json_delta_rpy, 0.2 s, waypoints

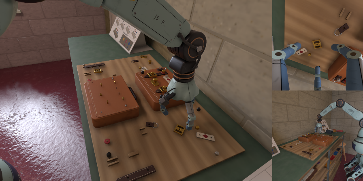R 573 -206 94, 8 -13 -99, 48 88 -8, 92, tips 0 -59 147, 44 25 147, -46 26 147. Base. Camera 196 -385 503, 52 58 -63, 76 -65 3

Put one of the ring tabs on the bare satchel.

{"arm": {"position": {"x": -5.1, "y": 6.1, "z": 3.9}, "rotation": {"roll": 0.5, "pitch": 0.5, "yaw": -9.3}, "grip": 0.52, "thumb": {"thumb_x": 0.0, "thumb_y": 8.0, "thumb_z": -0.5}, "index": {"index_x": -10.0, "index_y": -6.0, "index_z": -6.0}, "middle": {"middle_x": 10.0, "middle_y": -5.5, "middle_z": -3.0}}}
